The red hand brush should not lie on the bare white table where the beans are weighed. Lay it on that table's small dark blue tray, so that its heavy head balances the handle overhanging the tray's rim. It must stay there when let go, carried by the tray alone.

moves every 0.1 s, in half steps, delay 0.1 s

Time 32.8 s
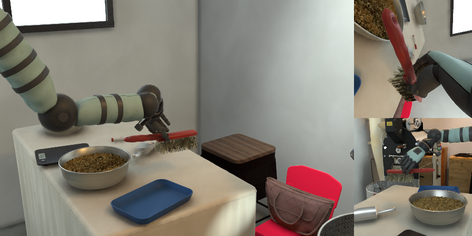C517 R486625596551581529447503585030t515524624i522569626m505569626r488561621l468564609e421579507

R469514408
R469514408
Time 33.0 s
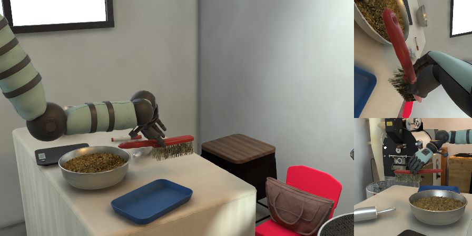C517 R482627583552580530447502585030t515524624i522569626m505569626r488561621l468564609e415582501

R471514409502498499500
R471514409
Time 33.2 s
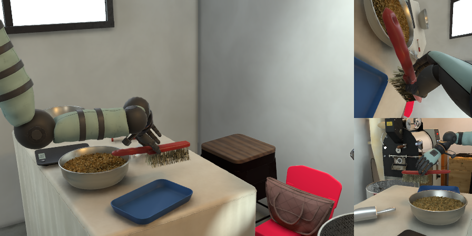C517 R479628575552580531447502585030t515524624i522569626m505569626r488561621l468564609e410584496

R471516406502500499500
R472520411500502497500
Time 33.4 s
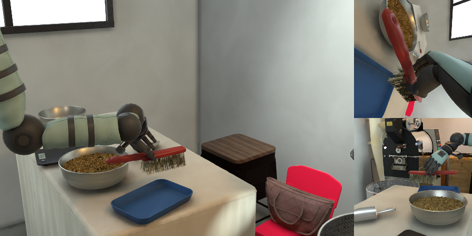C517 R476630565552579532446502584030t515524624i522569626m505569626r488561621l468564609e404585492

R472526421500502497500
R477530434500502497500
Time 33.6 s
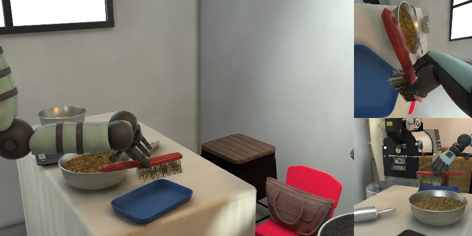C517 R472632555553579531447502585030t515524624i522569626m505569626r488561621l468564609e398586490

R488530459
R494528479501498502500
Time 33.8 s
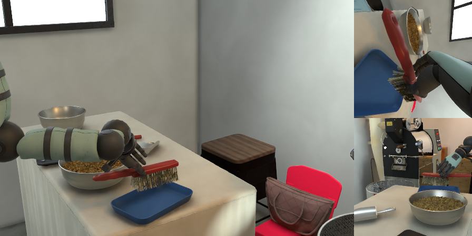C517 R470636549554578531448502585030t515524624i522569626m505569626r488561621l468564609e395587489

R500518493500496503500
hold
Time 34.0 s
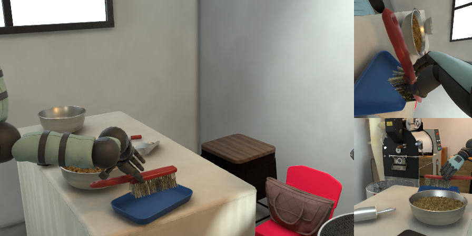C517 R470639547553578533446501584030t515524624i522569626m505569626r488561621l468564609e396587489

R501500502500500500500
hold
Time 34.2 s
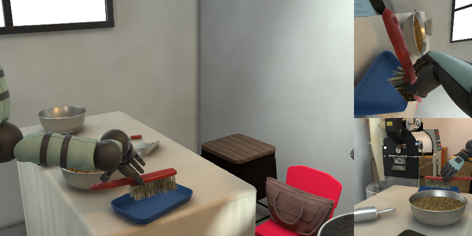C517 R470639547552579532446501584030t515524624i522569626m505569626r488561621l468564609e397587489

R500500500m500486494
R500520500497500500500
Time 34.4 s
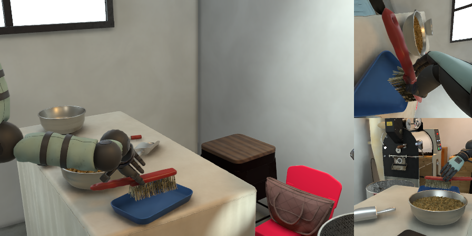C517 R470639547552579532446501584030t515524624i522569626m505569626r488561621l468564609e396587489

R499544498495500496500
R497546500
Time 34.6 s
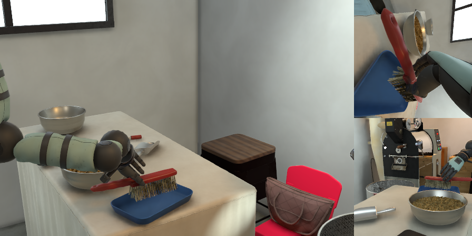C517 R470643547553579531446503584030t515524624i522569626m505569625r488561621l468564609e396587489

R497536500498500497500
R500522500
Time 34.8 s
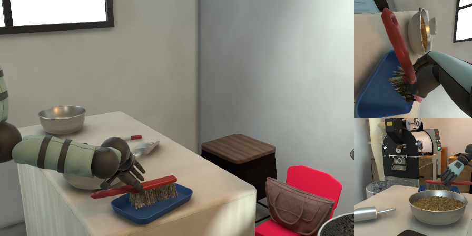C517 R469648547554579530446504584030t515524624i522569626m505569625r488561621l468564609e395587489

R499514498
R499506498
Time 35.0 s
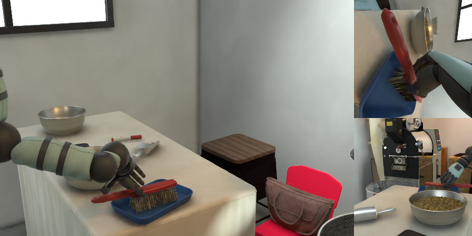C517 R469650547554579530446505584030t515524624i522569626m505569625r488561621l468564609e395587489

hold
hold
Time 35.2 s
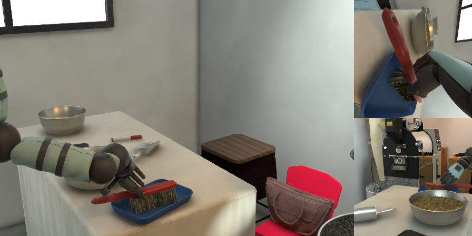C517 R469650547554578530446505584030t515524624i522569625m505569625r488561621l468564609e395587489

R500500500
hold
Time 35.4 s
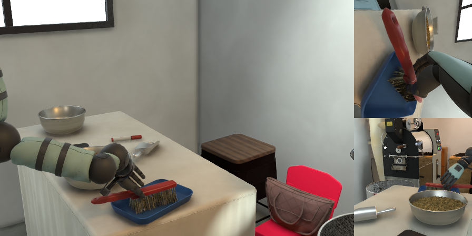C517 R469650547554579530446505584030t515524624i522569625m505569625r488561621l468564609e395587489

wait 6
Rt503527491i499483495m500490496
Rt501509498i500494499m500496499
Rt500499500i500501500m500501500
Rr500501500l500501500
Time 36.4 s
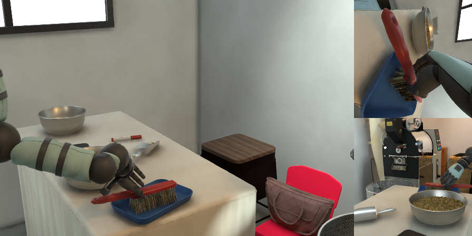C517 R469650547554579530446505584032t515523624i523570626m505570626r488561621l468564609e395587489

Ri500501500m500501500r500502500l500502500
Rt501500500i500501500m500501500
Rt500498500i500503500m500503500r500504500l499504500
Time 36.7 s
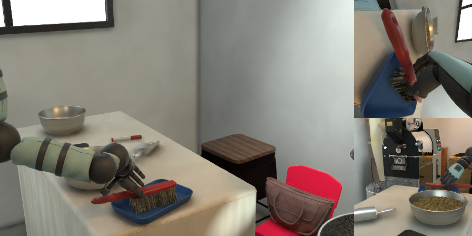C517 R469650547554578530446505584035t515522624i523571626m505571626r488562621l468565609e395587489

Rt500493500i501506500m500506500r499509500l498508500
Rt500491500i501509500m500509500r499511500l497512500
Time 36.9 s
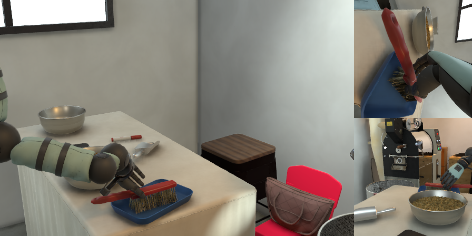C517 R469650547554578530446505584039t515520624i523574626m505574626r488566621l467569609e395587489

Rt500492500i501508500m500508500r499515500l498511500
Rt500496500i500504500l498508500
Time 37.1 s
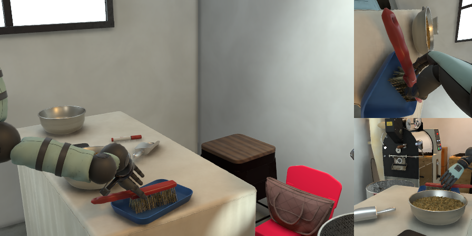C517 R469650547554578530446505584051t515514624i523580626m505580626r487574621l466577609e395587489

Rm500501500
R500498500
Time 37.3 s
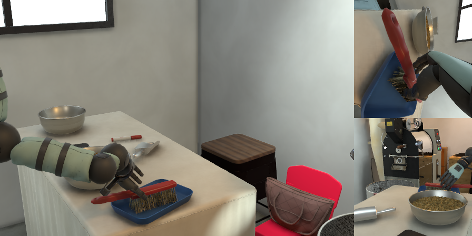C517 R469650547554578530446505584054t515512624i524581626m505582626r486580621l465580609e395587489

R500486500r500501500l500501500
R500472500
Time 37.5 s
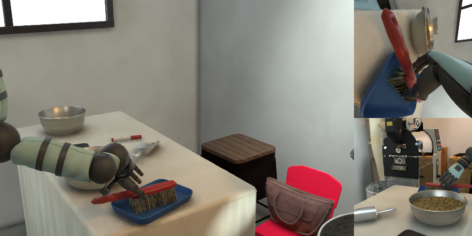C517 R469648547554578530446505584054t515512624i524581626m505581626r486581621l465581609e395587489

R500450500499502498500
R500430500498506494500
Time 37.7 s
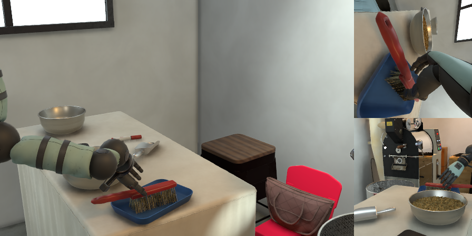C517 R469644547555578529447506584054t515512624i524581626m505581626r486581621l465581609e394587489

R498422501496510485500
R495426504495514481500
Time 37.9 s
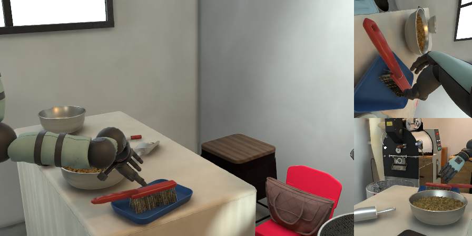C517 R470635547560576526450510586054t515512624i524581626m505581626r486581621l465581609e390587489

R495438504497512482500
R498452501498510484500
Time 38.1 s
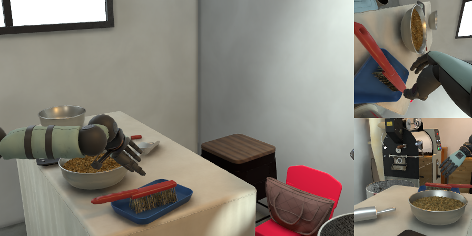C517 R469628547566572522455514588054t515512624i524581626m505581626r486581621l465581609e385587489

R502474499
hold
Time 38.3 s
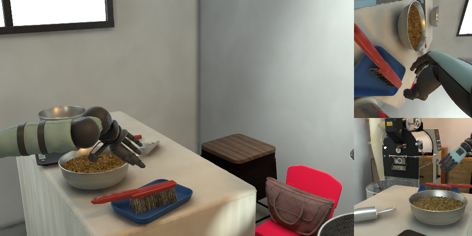C517 R469624547569570520458516589054t515512624i524581626m505581626r486581621l465581609e382587489

hold
R500500500
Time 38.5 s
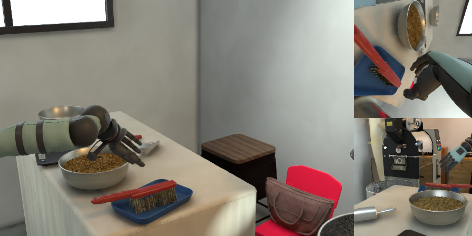C517 R469624547569570520458516589054t515512624i524581626m505581626r486581621l465581609e382587489

hold
hold
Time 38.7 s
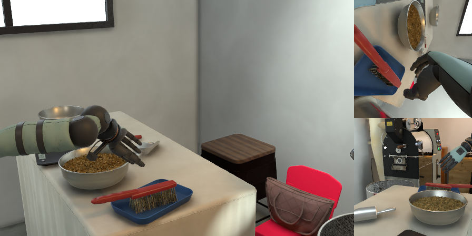C517 R469624547569570520458516589054t515512624i524581626m505581626r486581621l465581609e382587489

hold
hold
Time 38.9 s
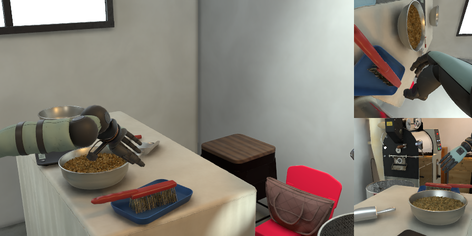C517 R469624547569570520458516589054t515512624i524581626m505581626r486581621l465581609e382587489

hold
hold
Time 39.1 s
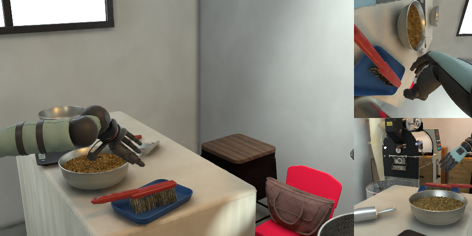C517 R469624547569570520458516589054t515512624i524581626m505581626r486581621l465581609e382587489

hold
hold
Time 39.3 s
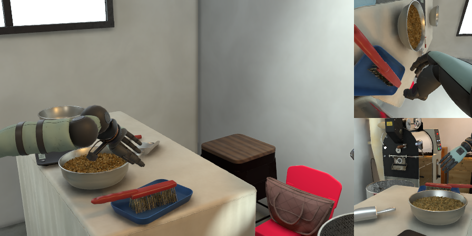C517 R469624547569570520458516589054t515512624i524581626m505581626r486581621l465581609e382587489

done
